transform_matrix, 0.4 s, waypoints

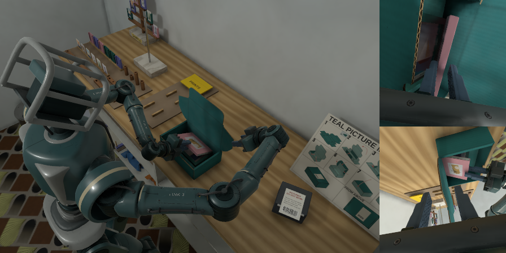R 566 -246 1073, 0 69 -73, -100 1 1, 40. L 471 -38 927, 87 0 -49, 49 0 87, 19. Base. Camera -51 -691 1941, 43 53 -73, 77 -64 0
right matrix: -0.013 -1.000 0.003 0.566 -0.727 0.012 0.687 -0.246 -0.687 0.007 -0.727 1.073; gripper: 0.040
left matrix: 0.000 0.487 0.873 0.471 1.000 0.002 -0.002 -0.038 -0.003 0.873 -0.487 0.927; gripper: 0.019
base: 0.000 0.000 0.000

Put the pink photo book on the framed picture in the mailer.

left matrix: 0.000 0.574 0.819 0.475 1.000 0.007 -0.005 -0.038 -0.009 0.819 -0.574 0.926; gripper: 0.042
